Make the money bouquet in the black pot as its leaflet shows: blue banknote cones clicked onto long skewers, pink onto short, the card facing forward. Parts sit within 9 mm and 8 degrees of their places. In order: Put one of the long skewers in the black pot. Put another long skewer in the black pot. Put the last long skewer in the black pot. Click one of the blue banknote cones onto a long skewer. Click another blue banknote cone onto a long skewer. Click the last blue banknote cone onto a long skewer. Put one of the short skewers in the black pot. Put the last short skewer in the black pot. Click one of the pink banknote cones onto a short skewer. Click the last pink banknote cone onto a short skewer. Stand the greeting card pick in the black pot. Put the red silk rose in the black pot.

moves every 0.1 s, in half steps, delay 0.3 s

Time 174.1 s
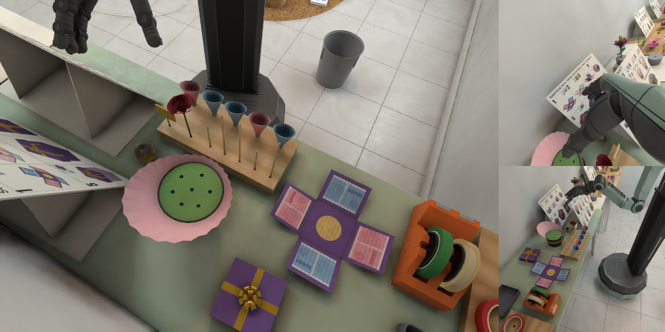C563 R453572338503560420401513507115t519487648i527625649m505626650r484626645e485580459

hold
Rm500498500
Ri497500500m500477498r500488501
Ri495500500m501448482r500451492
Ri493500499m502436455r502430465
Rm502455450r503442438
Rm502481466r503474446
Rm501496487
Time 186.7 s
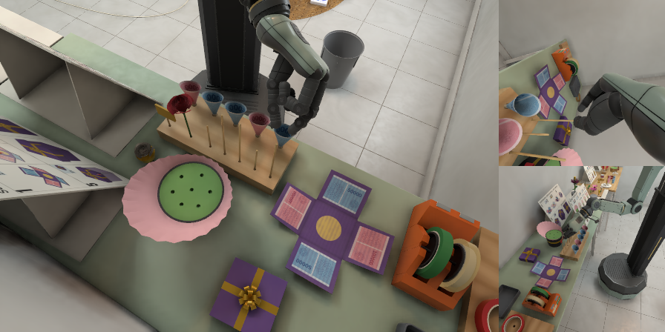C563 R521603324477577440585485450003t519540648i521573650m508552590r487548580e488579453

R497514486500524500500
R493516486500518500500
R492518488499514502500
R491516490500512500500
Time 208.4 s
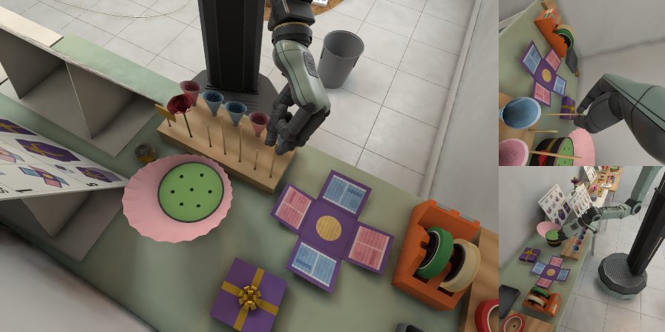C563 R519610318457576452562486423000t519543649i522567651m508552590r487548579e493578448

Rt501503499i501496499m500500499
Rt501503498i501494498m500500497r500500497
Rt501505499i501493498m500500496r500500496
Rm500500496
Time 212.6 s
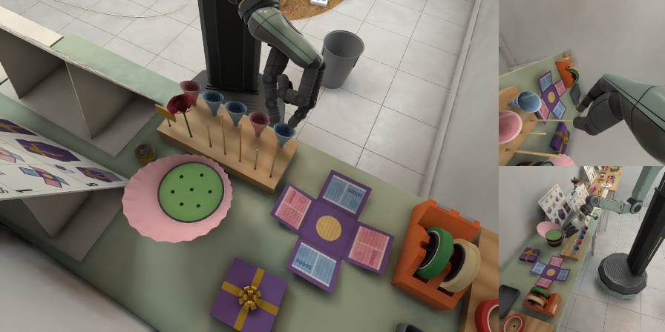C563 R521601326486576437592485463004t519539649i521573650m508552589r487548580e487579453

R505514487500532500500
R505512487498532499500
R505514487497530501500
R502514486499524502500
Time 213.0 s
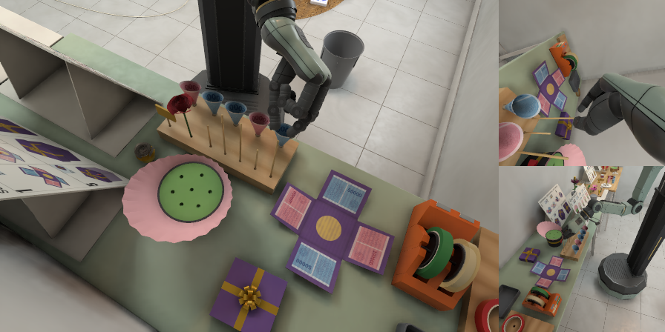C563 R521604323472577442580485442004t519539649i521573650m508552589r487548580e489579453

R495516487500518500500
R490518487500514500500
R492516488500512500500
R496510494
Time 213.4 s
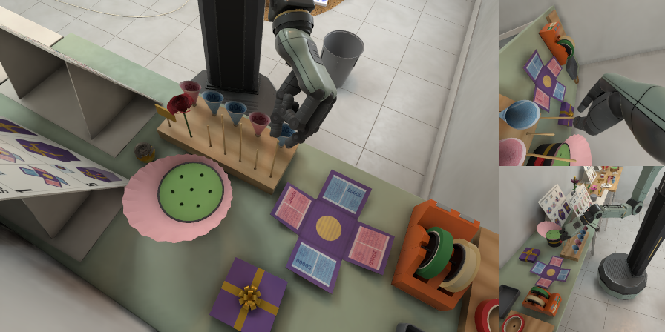C563 R521607321461576449567485427004t519539649i521573650m508552589r487548580e492578450

hold
hold
hold
R499500502
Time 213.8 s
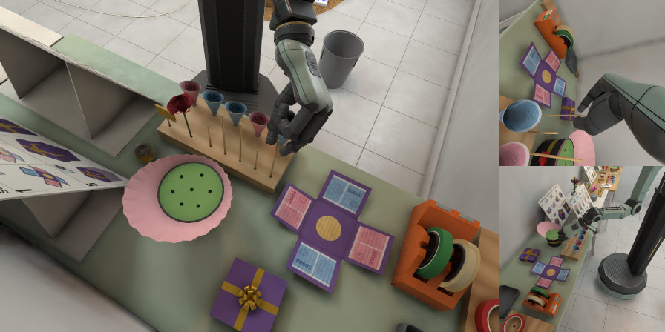C563 R520610319457576452562485423004t519539649i521573650m508552589r487548580e493578448

R498498504
hold
hold
hold
Rt500503500i500497500
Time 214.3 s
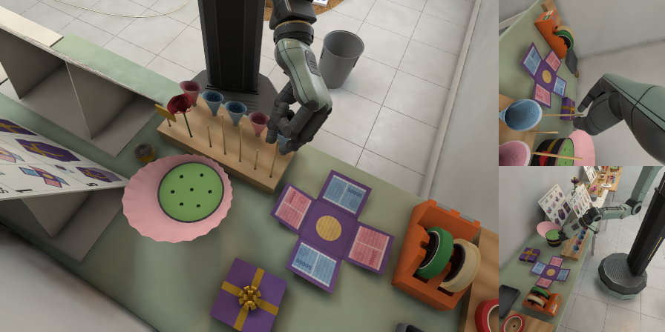C563 R520610319457576451562485423004t519539649i521573650m508552589r487548580e492578449

Rt500505500i500495500
Ri501495500
Rt500505500i501495500
Rt500504500i501495500
Rt500504500i500495500
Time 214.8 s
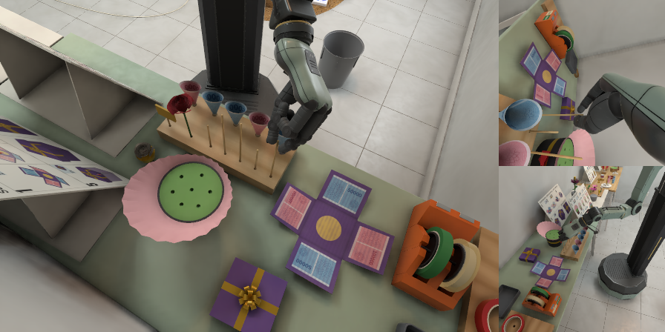C563 R520610319457576451562485423000t519543649i521569650m508552589r487548580e492578449

Rt500502499i500498499
Rt501505498i501495498m500500498r500500498
Rm500500496r500500496
Rt501506498i501494498
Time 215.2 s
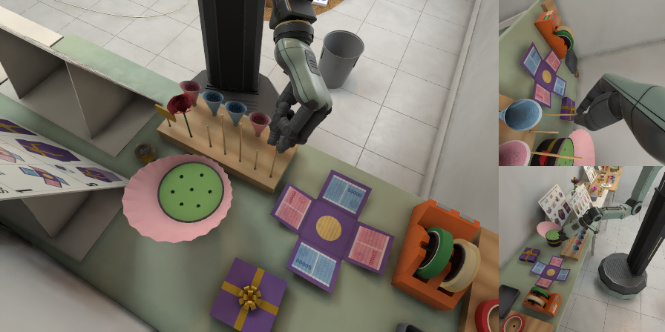C563 R520610319457576451562485423000t519546649i522566651m508552589r487548580e492578449

Rm500500496r500500496
R500492500m500500496r500500497
R499474497
R498458495m500501498r500501498
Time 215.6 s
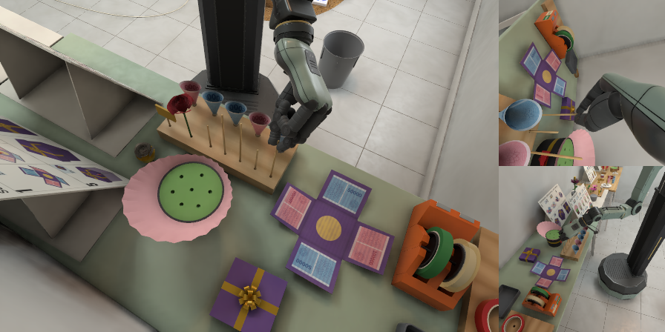C563 R520610319457576451562485423000t520547648i522565650m508552585r487549576e492578449

R497448497
R490440494501500503500
R479430483505500504500
R467426471507500505500
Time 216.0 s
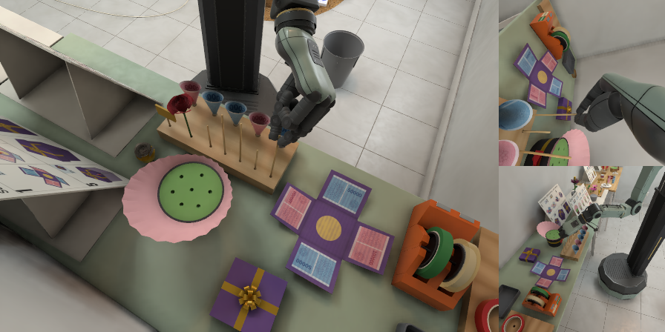C563 R519604319457576451562485423000t519546648i522565650m508553581r487549573e493578448

R456426460508500508500
R447436450510500508500
R443452444510500506500
R441476439510500508500
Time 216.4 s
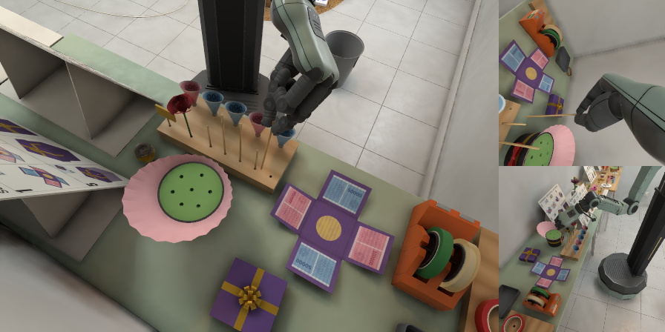C563 R514588314455576454563490423000t519547648i522565650m508553581r487550572e494576441

R436494430510500508500
R437510428511500509500
R445524434511500509500
R459532446511498511500
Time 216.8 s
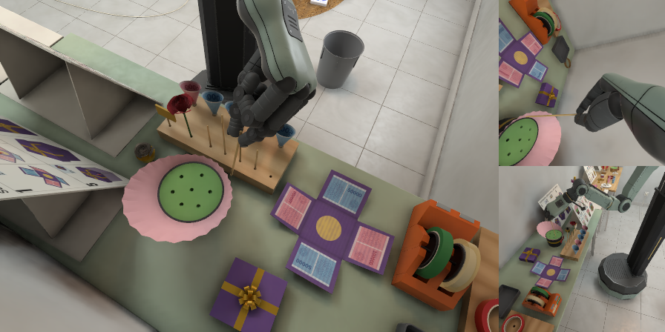C563 R501580301450577459563500423000t519547648i522565650m508553581r487550572e493570425

R477534462507498509500
R491526481505500504500
R498512495
hold
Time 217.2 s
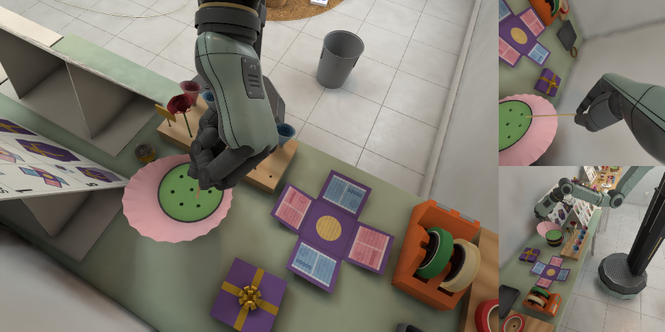C563 R489585288445576466563511423000t519547648i522565650m508553581r487550572e491562411

hold
R506512500498500499500
R510522502496500498500
R508522506
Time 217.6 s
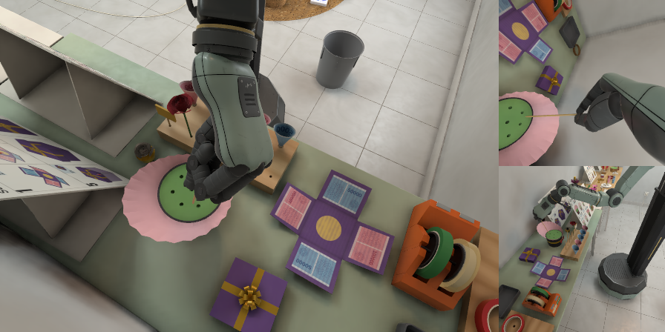C563 R489588287444576467563513423000t519547648i522565650m508553581r487550572e491560408

R502516505
R498516504
R497518503
R496524505
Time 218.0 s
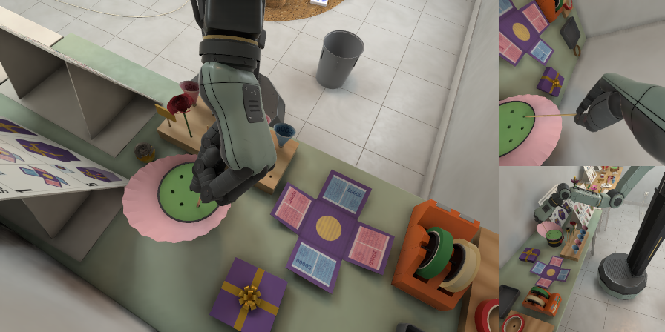C563 R490591287444576466563512423000t519547648i522565650m508553581r487550572e491561410

R495532507
R494534508
R492530508
R496516505
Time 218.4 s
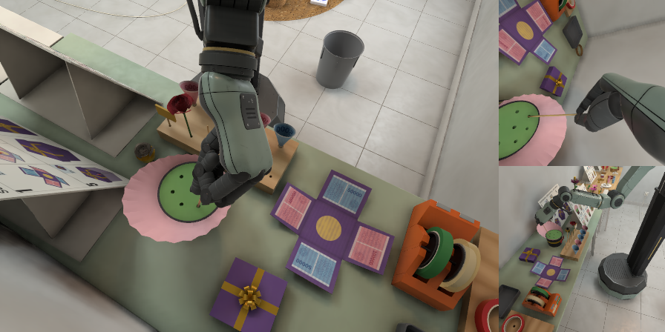C563 R489596288445576466563512423000t519547648i522565650m508553581r487550572e491562412

hold
R500500500
hold
Rt501504499i501496499
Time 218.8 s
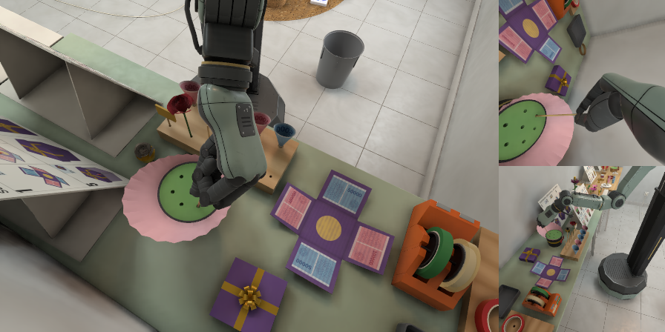C563 R488601289445576466563511423000t519547648i522565650m508553581r487550572e490564414

Rt500501500i500499500
Rt500499500i500501500
hold
Rt500499500
Rt500499500i500501500
Rt500497500i499503500
Rt500495500i499506500m500500503r500499502
Rm500499504r500499505
Rm500499506r500499506
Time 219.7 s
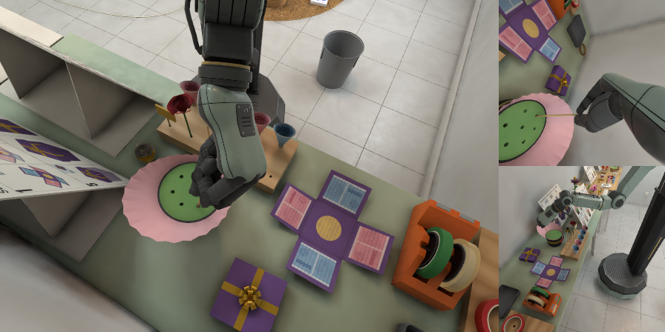C563 R488601289445576466563511423000t519545649i522567650m508553581r487550572e490564414

hold
Rr500500503
Rm500500502
R500498500
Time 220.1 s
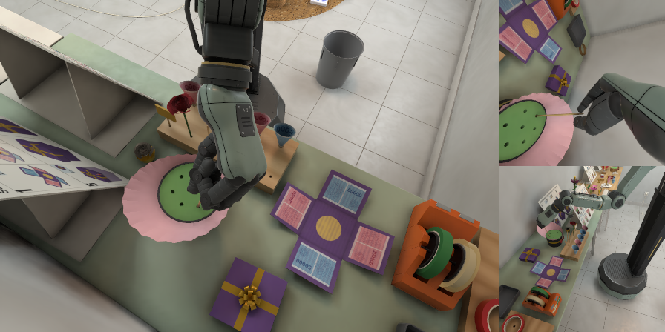C563 R488601289445576466563512423003t519540649i521572650m508552586r487548577e490564414

hold
hold
R502498501
R513486505
R525474513
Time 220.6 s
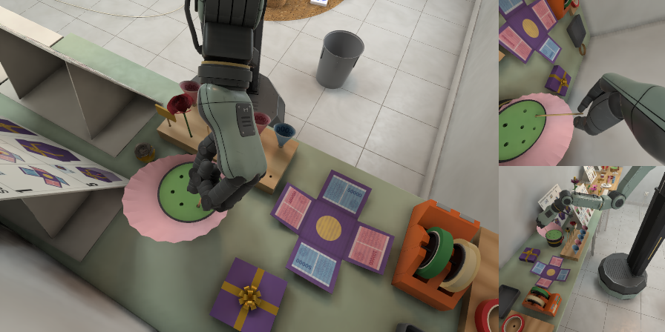C563 R488601289445576466563511423003t519540648i521573651m508552589r487548580e490564414

R531470524499496497500
R532472537497494497500
R531482552496490494500
R528492568495484491500
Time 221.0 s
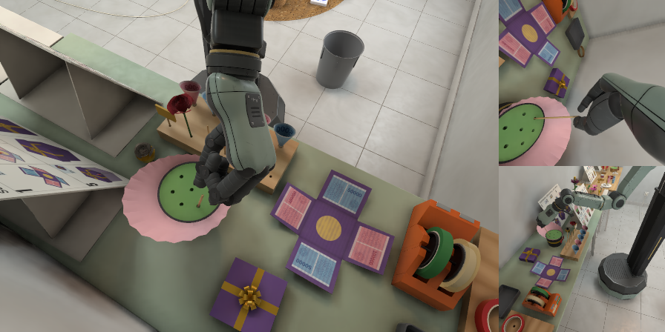C563 R492597291445576465563511423003t519540648i521573651m508552589r487548580e491564415

R522504583491480490500
R518514594490480487500
R513520599490478487500
R510522595490478487500
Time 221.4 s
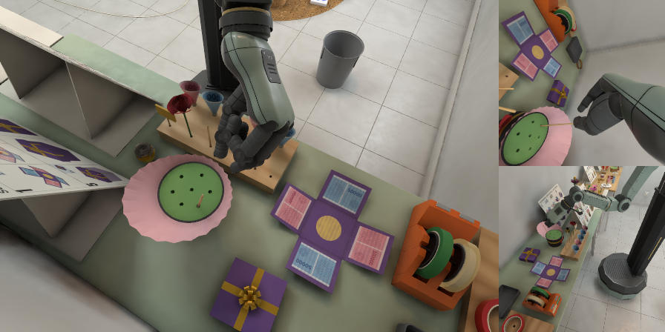C563 R499594304453577457571504430003t519540648i521573651m508552589r487548580e491570426

R510522586492480488500
R510520576493482491500
R511514558494486493500
R509510541496490494500
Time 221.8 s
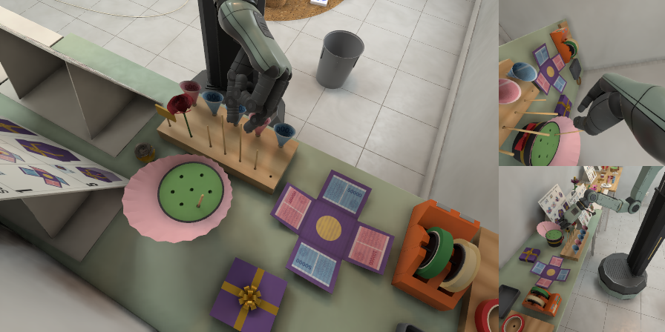C563 R503598324469577444582492443003t519540648i521573651m508552589r487548580e487578450

R504506521
hold
hold
hold
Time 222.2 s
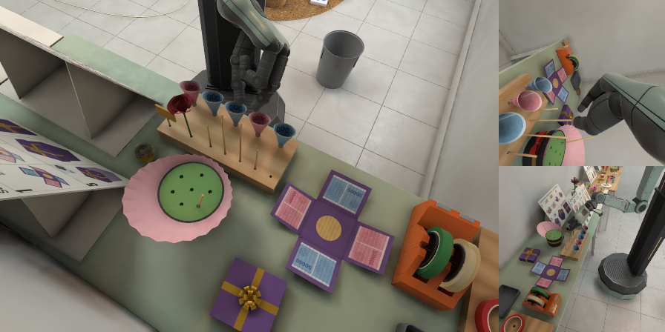C563 R505600336478576438586485451003t519540648i521573651m508552589r487548580e485580465

R500504496500508500500
R501508492500518500500
R503512488500526500500
R503514486500530500500
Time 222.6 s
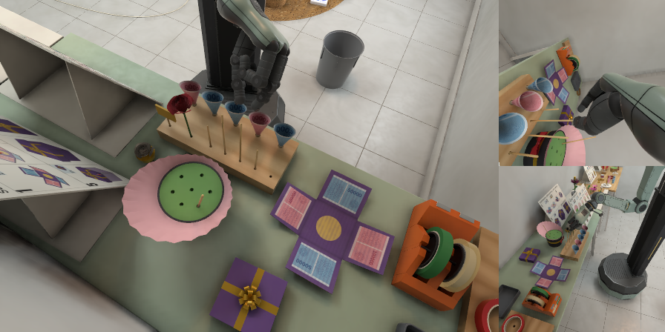C563 R505601336478576439586485451003t519540648i521573651m508552589r487548580e485580466

R503514486500532500500
R504512484500534500500
R502510484500532500500
R502512486500528500500
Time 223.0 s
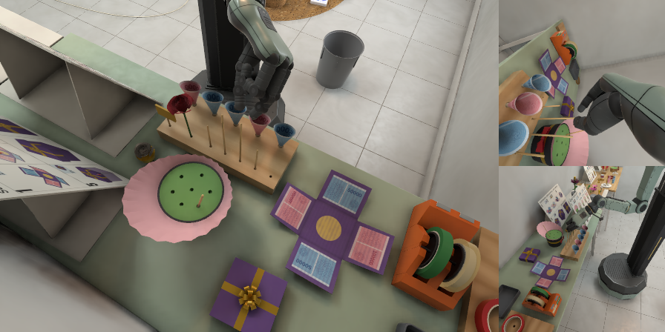C563 R505604333466576445574486434003t519540648i521573651m508552589r487548580e485580465

R496516488499522502500
R494518489497518501500
R491518490498514499500
R491516490500512500500
